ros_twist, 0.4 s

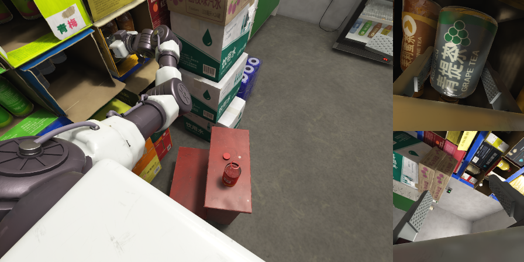R 453 -32 1177, 38 92 -8, -60 31 74, 104. L 524 714 868, -10 96 -26, -99 -10 0, 79. Camera 116 39 1298, 48 30 -83, 53 -85 0

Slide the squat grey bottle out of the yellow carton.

right_twist: {linear: {x: 0.000, y: 0.000, z: 0.000}, angular: {x: 0.00, y: 0.00, z: 0.00}}
right_gripper: {position: 0.104}
left_twist: {linear: {x: 0.000, y: 0.000, z: 0.000}, angular: {x: 0.00, y: 0.00, z: 0.00}}
left_gripper: {position: 0.073}
